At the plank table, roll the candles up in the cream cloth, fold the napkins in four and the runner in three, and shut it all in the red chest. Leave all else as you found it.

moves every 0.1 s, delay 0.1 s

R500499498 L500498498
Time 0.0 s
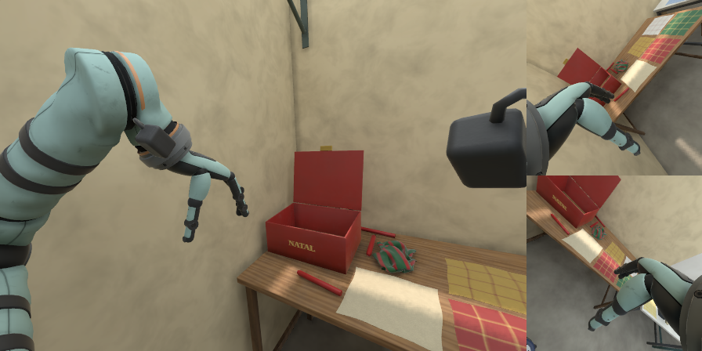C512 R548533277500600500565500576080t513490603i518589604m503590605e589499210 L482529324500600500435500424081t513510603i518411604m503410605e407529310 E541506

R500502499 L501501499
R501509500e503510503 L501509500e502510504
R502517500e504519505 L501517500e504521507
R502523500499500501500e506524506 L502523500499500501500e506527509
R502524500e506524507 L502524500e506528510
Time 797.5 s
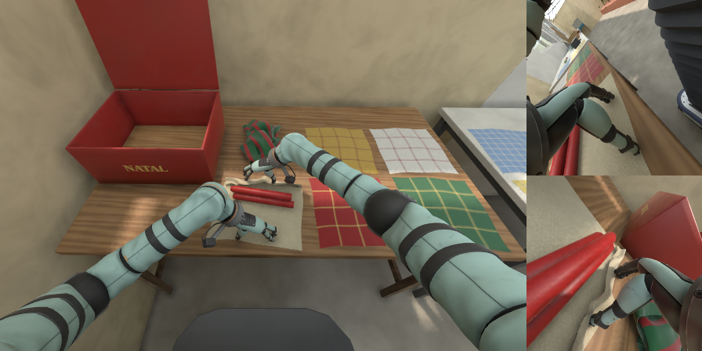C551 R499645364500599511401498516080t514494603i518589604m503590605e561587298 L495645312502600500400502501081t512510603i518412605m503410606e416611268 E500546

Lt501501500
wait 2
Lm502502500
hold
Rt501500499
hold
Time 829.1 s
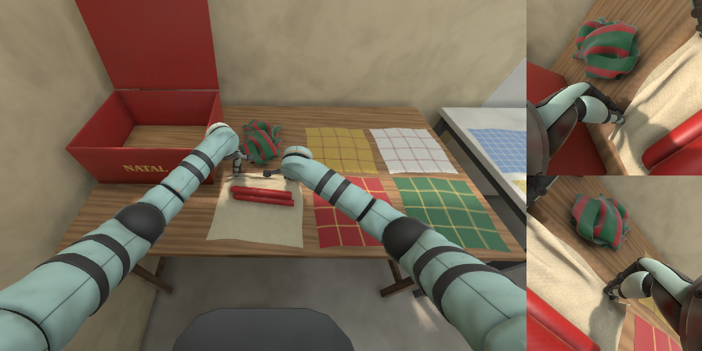C551 R522644367500600499511501599000t511542603i518539604m503537605e571598289 L479643371498597476489476404000t512466606i518456606m502460606e441594295 E500546

R500491497502500500500t505525487 L502491503506500500500
R500491497503500499500 L501491502506500500500
R499492497503500499500 L501491502506500499500
R499493497502500500500 L501492502506500499500
R499493497502500500500 L500493502506500499500
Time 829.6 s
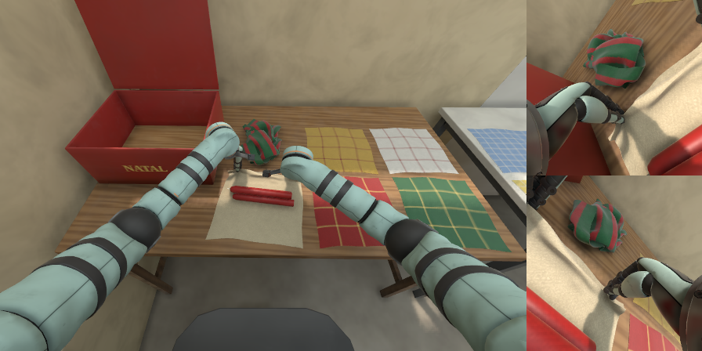C551 R522641366500600504511496599000t511543603i518539604m503537605e573599288 L479639374498599487489487401000t512466606i518456606m502460606e438595293 E500546

R500494497502500500500 L500494502505500499500
R500495498502500500500 L500495501503500500500
Rt501493501i500502501m501504501
Rt500493501i501503501m500504501
hold
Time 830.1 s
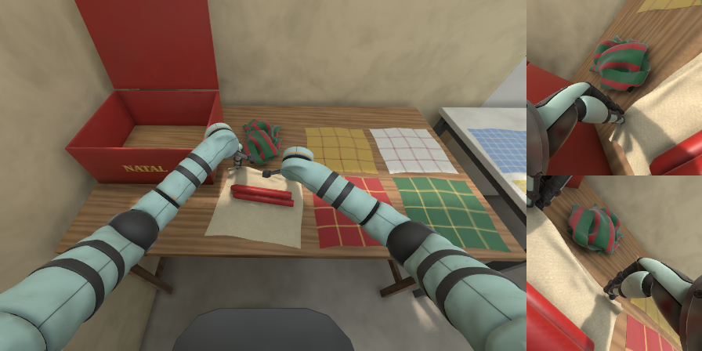C551 R522639366500600506511494599000t512542603i519542606m503539605e573599288 L479638375499600492489492401000t512466606i518456606m502460606e437596293 E500546

Rt499495500
Rt499495500i501501500m500503501 L500498499
Rt499496500
Rt499498500m499503501
Rt498499499i501501500
hold
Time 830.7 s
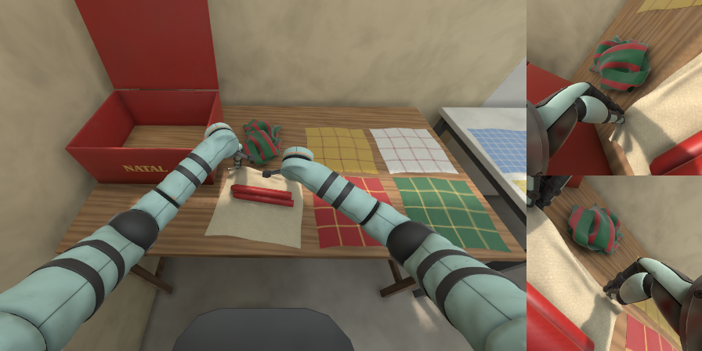C551 R522639366501600506511494599000t512540602i520539605m503539604e573599288 L479638375499600492489491401000t512466606i518456606m502460606e437596293 E500546

hold
hold
R500497500498500500500t498497500i502505502m499505502 L500497497502500500500
R500495501496500500500t497487501i503512503m499512503 L499495495503500500500
R500494502496500500500t497477502i503522504m498522504 L499493494503500499500
R500493503496500501500t497475501i502522503m499522502 L498492493503500499500
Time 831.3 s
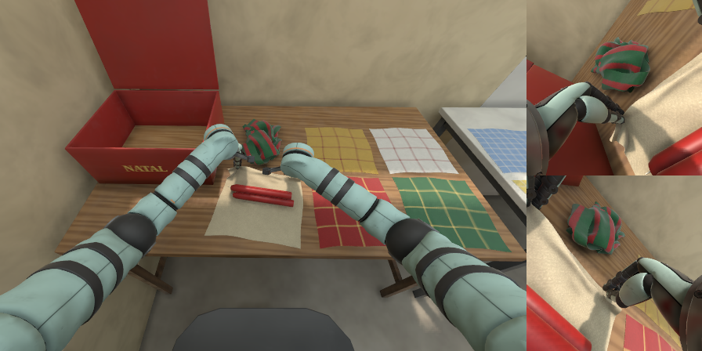C551 R522638366501600501511498599005t510530602i522547607m502549607e572598289 L479636374499600495489495401000t512466606i518456606m502460606e435598291 E500546

R501493503495500501500t500483500i500518501m500514499 L498492492504500500500
R501493503495500500500t501492500i499511499m501507498 L499493492504500500500
R501493503495500500500t502497501i499506498 L500492492503500499500
R500493503495500501500t502500501i498503498m501501500 L499493493503500499500
R500494502i498502498m501500500 L499494494
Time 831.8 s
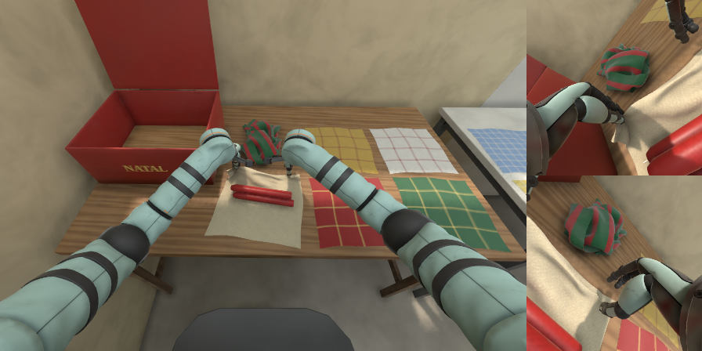C551 R522635368499600492511508599037t510514603i521564607m502564606e570594293 L479633370501600502489502401000t512466606i518456606m502460606e432601287 E500546

R500496501498500500500i498500499 L499496495501500500500
R501497500t501501501
L500498499
hold
Rt501501500i499499499
hold
R500499498501500500500t501505500i499493499m501494499
